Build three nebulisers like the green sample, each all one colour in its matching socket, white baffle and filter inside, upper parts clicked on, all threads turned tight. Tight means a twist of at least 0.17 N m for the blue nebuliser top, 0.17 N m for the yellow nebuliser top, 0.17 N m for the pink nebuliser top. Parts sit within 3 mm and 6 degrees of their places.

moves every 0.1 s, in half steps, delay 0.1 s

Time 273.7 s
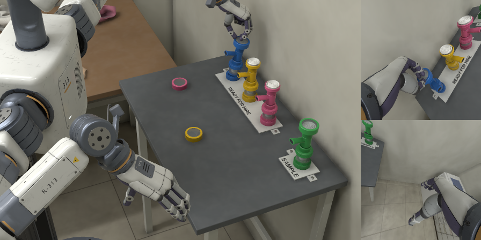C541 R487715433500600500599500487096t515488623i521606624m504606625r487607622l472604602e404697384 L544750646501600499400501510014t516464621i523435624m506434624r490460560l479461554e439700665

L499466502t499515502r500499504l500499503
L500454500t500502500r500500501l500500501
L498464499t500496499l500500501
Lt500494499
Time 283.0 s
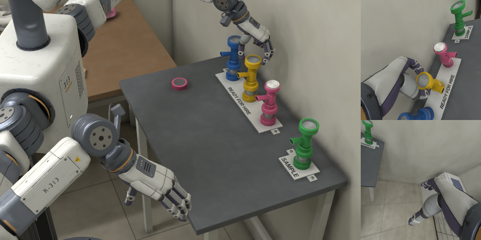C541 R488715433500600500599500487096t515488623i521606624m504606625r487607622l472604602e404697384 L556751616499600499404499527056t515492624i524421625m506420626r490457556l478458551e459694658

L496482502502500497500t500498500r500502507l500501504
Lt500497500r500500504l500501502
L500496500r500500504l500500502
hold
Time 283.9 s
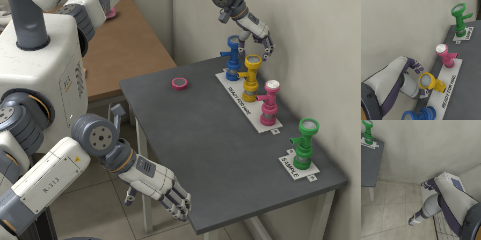C541 R487715433500600500599500487096t515488623i521606624m504606625r487607622l472604602e404697384 L556748617501600500404501527042t515482625i524425626m506425626r490460566l479461559e458694659

L500508500t500497500
L500512500t500497500i500504500
L500512500t500497500i500502500
L500512500t500496499i499503499m500502499r500500499
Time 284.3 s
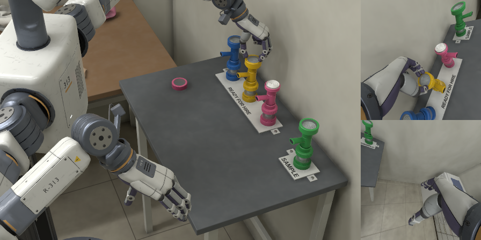C541 R487715433500600500599500487096t515488623i521606624m504606625r487607622l472604602e404697384 L556750617501600500404501527032t515478625i524431626m506432626r490460566l479461560e458695659

L498518499t501491498i499505499m500506498r500500497l500499498
L500522500501500503500t501486496i499507498m500508497l501500497
L499524502r500500497l501500497e504496498
L500530504t502490498m500503499r500500497l501500497
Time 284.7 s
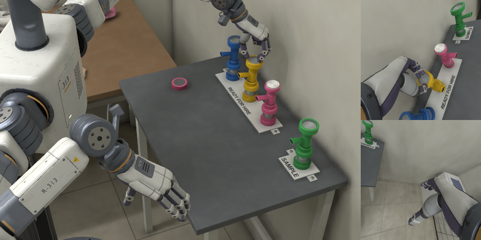C541 R487715433500600500599500487096t515488623i521606624m504606625r487607622l472604602e404697384 L556750616501600500404501527020t514472622i523434624m506439623r490460563l479461557e458694658

L500534504t502494500i500504500m500500501r500500497
L501536505t501496500i500502500m500499501r500500497l500500498
L501540505t501499500i500500501m500498501r500500497l500500498
L502544504t501501501i500499501m500497501l500500498
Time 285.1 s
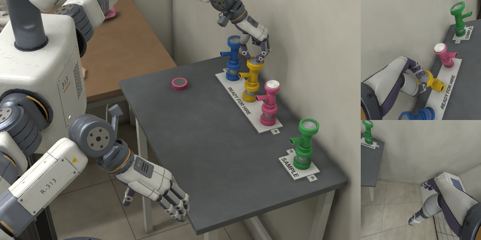C541 R486715433501600500599500487096t515488623i521606624m504606625r487607622l472604602e404697384 L556751616502600500404502527018t514470622i523436624m506439623r491460560l479461554e458694658

L502550504t501503501i500498501r499499499l500499499
L501554505t501504502m500497502r499498500
L502560508i501496501l500499501
L511508504499500502500t501505502m501496502r500499502l500500502
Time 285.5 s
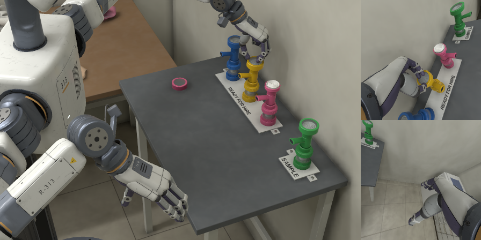C541 R486715432501600500599499487096t515488623i521606624m504606625r487607622l472604602e404697384 L556751616502600500404502527019t514472622i523437624m506438623r490459559l479460553e459694658

Lr500500503l500500502
Ll500501502
L501512503m500498500
Lr500500501l501500501
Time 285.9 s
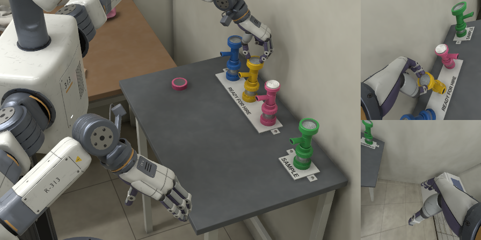C541 R487715433500600500599500487096t515488623i521606624m504606625r487607622l472604602e405697385 L557750616501600500404501527029t513478624i524433625m507435625r490459562l478460556e459694658

Ll501500501
hold
L503500502t502498500
L502482501t502495500i499501500m500501500r500500499l500500499
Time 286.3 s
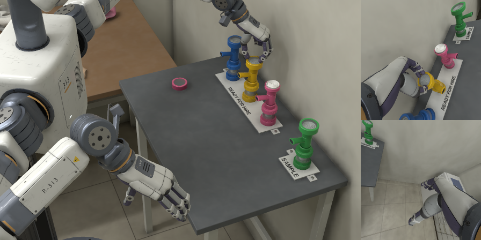C541 R487715433500600500599500487096t515488623i521606624m504606625r487607622l472604602e405697384 L557750616501600500404501527029t514478624i524433625m506434625r490459562l479460557e459694658

L502464501t501498500i500498500m500497500r500501500l500500501
L500454500t500499500r500500502l500500502
L498464499r500500502l500500502
Lr500500502l500500502
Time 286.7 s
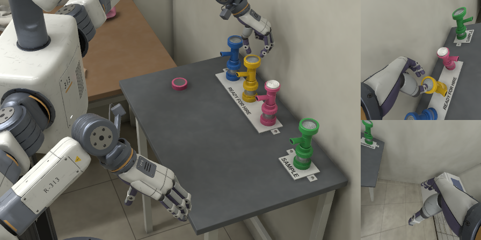C541 R487715433500600500599500487096t515488623i521606624m504606625r487607622l472604602e405697384 L557744616501600499404501527028t515475624i524431625m506432625r490459563l478461558e458693658

Lr500500502
hold
Lr500500501
hold
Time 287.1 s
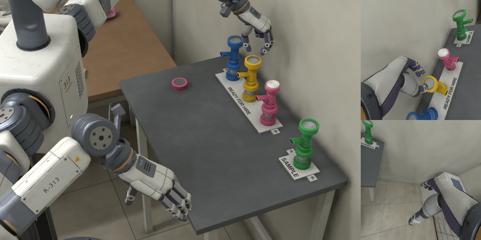C541 R488715433500600500599500487096t515488623i521606624m504606625r487607622l472604602e405697384 L557743616501600499404501527029t515475624i524431625m506431625r490459566l478461559e458693658

hold
hold
hold
L500488500t500509500i500491500m500491500
L496478502t500521500i500479500m500479500
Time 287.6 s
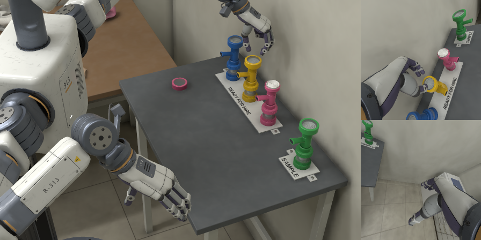C541 R487715433500600500599500487096t515488623i521606624m504606625r487607622l472604602e405697384 L557743616501600499404501527029t515475624i524431625m506431625r490459566l478461559e458693658

L480474507500496500500t500522500i500479500m500479500
L458484513500488500500t500515500m500486500
L433508521500472500500
L417534528500458500500
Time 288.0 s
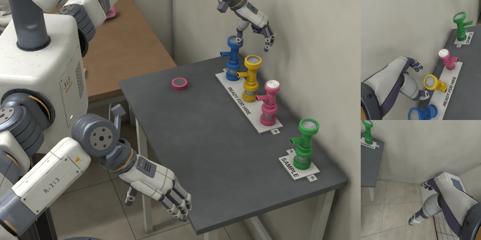C541 R488715433500600500599500487096t515488623i521606624m504606625r487607622l472604602e405697385 L553739617501600500403501524072t515497624i524410625m506410625r490459566l478461559e455693660

L410550529500448500500
L410556529500444500500
L411560527501442503500
L411560527501442503500
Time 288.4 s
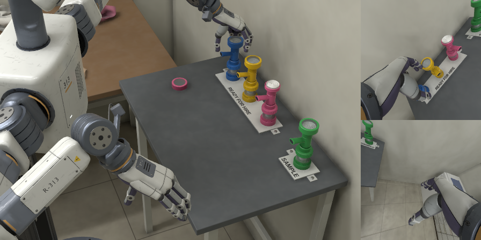C541 R487715433500600500599500487096t515488623i521606624m504606625r487607622l472604602e405697384 L534749624502600500401502486075t515499624i524409625m507408625r490459566l478461559e436701665

L411558527499442502500
L410558529499440502500e448522502
L411562530499440502500e456522500
L415564527499442502500
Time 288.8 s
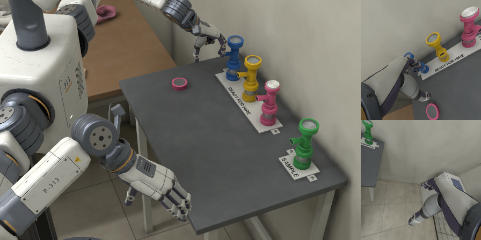C541 R487715433500600500599500487096t515488623i521606624m504606625r487607622l472604602e405697384 L516760629501600500415501448075t515499624i524409625m506408625r490459566l478461559e426705666

L419570525499442502500
L424574524501444503500
L438578520502454501500e513486501
L455576514500468500500e522482501
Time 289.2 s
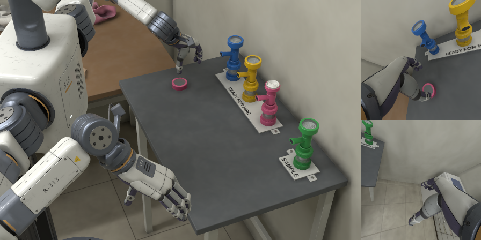C541 R487715433500600500599500487096t515488623i521606624m504606625r487607622l472604602e404697384 L500774634500600500441500420075t515499624i524408625m506408625r490459566l478461559e423705666

L474562508499484502500e528486500
L488544505499492502500e523492500
L497520501
hold
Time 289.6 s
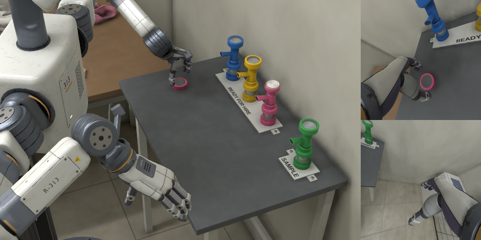C541 R488715433500600500599500487096t515488623i521606624m504606625r487607622l472604602e404697384 L495785636500600500450500413075t515499624i524408625m506408625r490459566l478461559e427703666

L501500498
hold
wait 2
L502510501t500495500i500505500m500505500
L501520498
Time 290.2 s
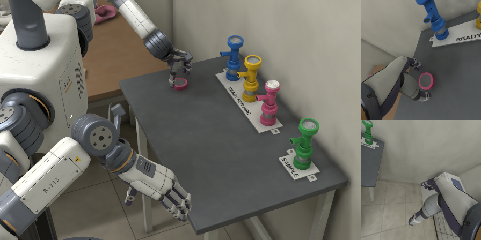C541 R488715433500600500599500487096t515488623i521606624m504606625r487607622l472604602e405697384 L495786636500600500450500413075t515498624i524409625m506408625r490459566l478461559e428703666

L501526498t500495500i500505500m500505500
L501522498t500495500i500505500m500505500
L500514500t500495500i500505500m500505500
Lt500496500i500505500m500505500
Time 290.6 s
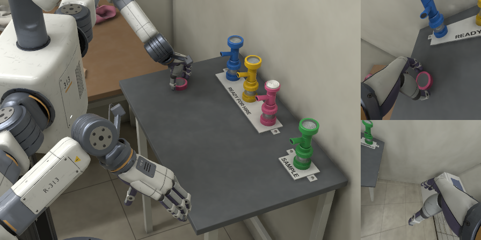C541 R488715433500600500599500487096t515488623i521606624m504606625r487607622l472604602e404697384 L496790635500600500450500414061t515492624i524416625m506415625r490459566l478461559e431703666

Lt500496500i500505500m500505500
L500498500t500496500i500505500m500505500
L502486501t500496500i500505500m500505500
L503470499500502500500t500501500i500505500m500505500
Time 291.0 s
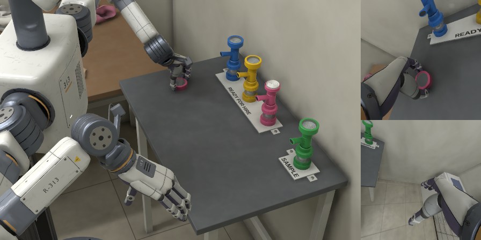C541 R487715433500600500599500487096t515488623i521606624m504606625r487607622l472604602e404697384 L495790635500600500450500413051t515488624i524421625m506421625r490459566l478461559e431703666

L510442494500506500500t500498500i500501500m500501500
L520420486500514500500t500491499i499502499m500502499r500500499l501500499
L537408475500524500500t501484499i499504500m500503499r500500497l501500497
L550414464500532500500t501484498i499506499m500506498
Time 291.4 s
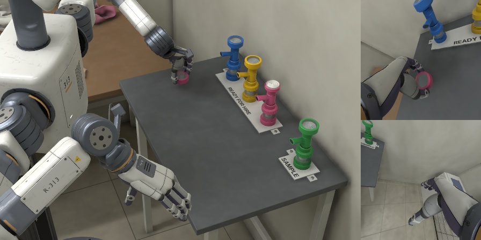C541 R487715433500600500599500487096t515488623i521606624m504606625r487607622l472604602e404697384 L498778634500600500444500417050t515487624i524422625m506422625r490459565l479461559e426702666

L563422458500538500500t501485498i499509499m500508498r500500497
L570432455500540500500r500500497l501500498
L574440450500542500500l501499498
L576448447498540499500r500500497l500500498
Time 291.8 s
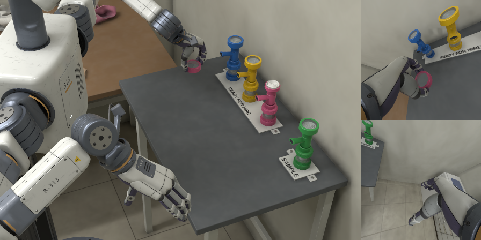C541 R488715433500600500599500487096t515488623i521606624m504606625r487607622l472604602e405697384 L511763625500600500425500434048t515486624i524423625m506423625r490460561l479460555e433701666

L580452444498540499500t501485498l500500498
L583456444500540500500r500499497l500500498
L585462445500542500500
L585464445499542497500
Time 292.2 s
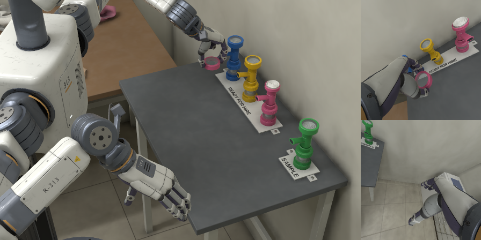C541 R487715433500600500599500487096t515488623i521606624m504606625r487607622l472604602e405697384 L527754615499600500410499457048t515486624i524423625m506423625r490459558l479460553e447699663

L585464445499540497500r499499498l500499499
L583466444500540500500
L584466442500540500500
L587468441500540500500r500499499l500499499e569476464
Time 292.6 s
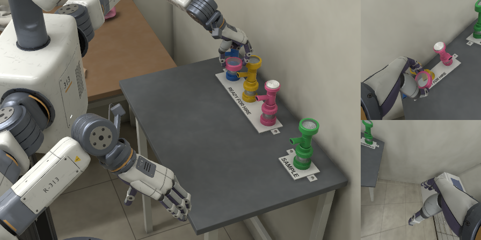C541 R487715433500600500599500487096t515488623i521606624m504606625r487607622l472604602e405697385 L541747605500600500402500481048t515486624i524423625m506423625r490458557l478459552e457697659

L588472442499540497500
L588482442499538497500
L579504446498530499500
L565524454500520500500
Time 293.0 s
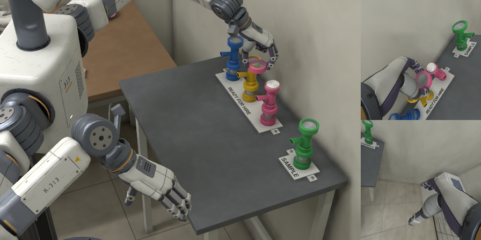C541 R487715433500600500599500487096t515488623i521606624m504606625r487607622l472604602e405697384 L561742592500600500401500511048t515486624i524423625m506423625r490457556l478458551e475693648

L541536473500510500500
L519534488
L504522498
hold
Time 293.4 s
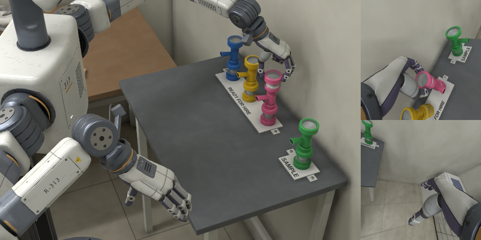C541 R488715433500600500599500487096t515488623i521606624m504606625r487607622l472604602e405697384 L568748587499600500402499518048t515486624i524423625m506423625r490457556l478458551e480695644

hold
hold
hold
hold
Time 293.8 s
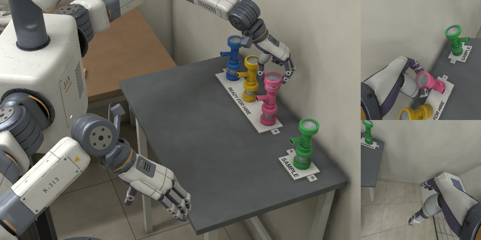C541 R487715433500600500599500487096t515488623i521606624m504606625r487607622l472604602e405697384 L568749586500600500402500518048t515486624i524423625m506423625r490457556l478458551e480695644

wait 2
L502502501498500499500
L503504499497500501500
L502508501
L500510500
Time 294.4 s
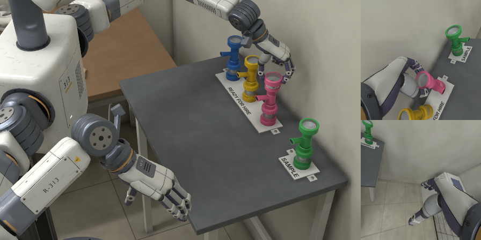C541 R487715433500600500599500487096t515488623i521606624m504606625r487607622l472604602e405697384 L568749587500600499402500517048t515486624i524423625m506423625r490457556l478458551e480696644

L500510500
L500510500
L500510500
L500510500
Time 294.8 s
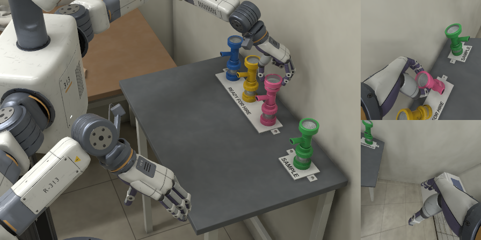C541 R487715433500600500599500487096t515488623i521606624m504606625r487607622l472604602e405697384 L569751587499600499402500517048t515486624i524423625m506423625r490457556l478458551e480696644

L500508500
L500506500
L500504500
hold
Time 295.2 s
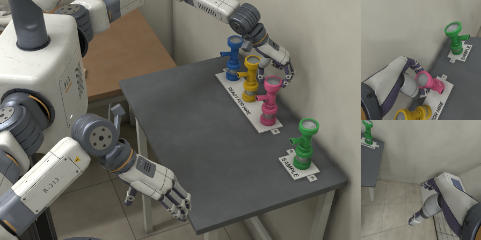C541 R487715433500600500599500487096t515488623i521606624m504606625r487607622l472604602e405697384 L569753587499600499402500517048t515486624i524423625m506423625r490457556l478458551e480697644

hold
hold
Lt500492500i500504500m500504500
L500502500t500499500i500501500m500501500
Lt500502500i500498500m500498500
